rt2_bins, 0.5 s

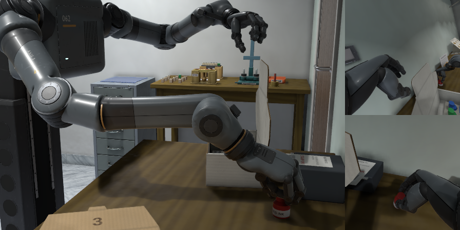R 767 -226 850, 12 40 -91, 99 -12 7, 20, tips 17 26 123, 25 63 125, 6 61 125, -13 40 67. L 601 152 1135, 33 -53 -78, -79 31 -54, 39, tips 17 -19 123, 26 -74 125, 6 -75 125, -13 -40 67. Base. Camera 869 -1020 1192, -39 89 -22, 92 40 -1

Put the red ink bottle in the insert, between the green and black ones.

0 128 128 128 128 128 128 249 129 137 126 128 124 127 128 126 127 128 128 124 128 128 128 128 128 128 151 128 128 128 128 128 128 128 128 128 128 128 128 128 128 128
